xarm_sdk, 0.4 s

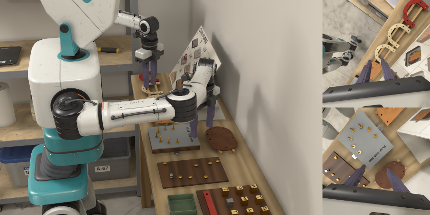R 510 -4 73, -1 0 -100, 83 56 -1, 82. L 366 297 127, 0 0 -100, 77 63 0, 34. Base. Camera 102 -1215 957, 17 83 -53, 98 -20 0
right.set_servo_cartesian([510.1, -4.2, 73.4, -179.6, 0.0, 123.9])
right.set_gripper_position(544)
left.set_servo_cartesian([365.8, 296.9, 126.5, -179.9, -0.2, 129.4])
left.set_gripper_position(229)
base.move(0.0, 0.0, 0.0)

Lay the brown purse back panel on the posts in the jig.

right.set_servo_cartesian([551.3, -2.7, 73.4, -180.0, -0.1, 106.3])
right.set_gripper_position(658)
left.set_servo_cartesian([365.7, 297.0, 126.6, -179.9, -0.2, 129.4])
base.move(-0.1, 0.0, 0.0)
